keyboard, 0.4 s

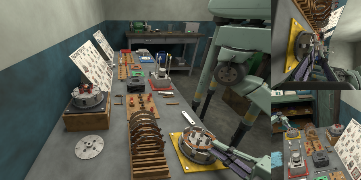R 255 351 248, -46 24 85, -11 -97 21, 12. Base. Camera 431, 0 51 86, 100 -1 0

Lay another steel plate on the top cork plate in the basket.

> d10 r7 s18 k1
